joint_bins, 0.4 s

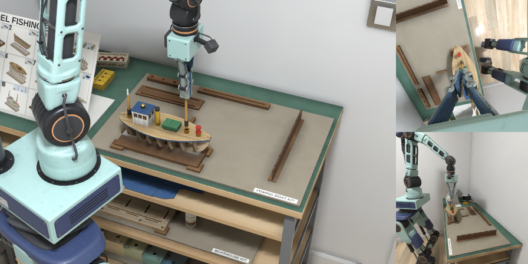R joints 24 5 16 122 -2 52 66, 392 -55 1044, 1 0 -100, -96 -29 -1, 4. Torso joints 378. Camera -630 -931 2017, 60 49 -64, 64 -77 0

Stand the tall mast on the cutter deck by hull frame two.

127 131 128 128 127 125 130 0 128
